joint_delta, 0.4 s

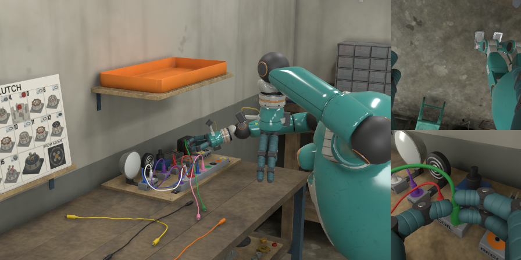R joints 35 69 -24 84 -62 12 -140, 662 -401 105, 89 36 -28, 38 -93 0, 3, tips 0 -12 130, 12 7 130, -12 10 131. L joints 114 126 -59 134 -50 107 -48, 232 370 325, 0 0 -100, 0 -100 0, 126, tips 0 75 145, 12 -74 147, -12 -74 147. Torso joints 443. Base. Camera 77 1616 752, 25 -93 -26, -97 -26 0

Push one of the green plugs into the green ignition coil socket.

R525378569416490523397497t500519487i500486491m500483490 L500500500501500500501500 B500500500
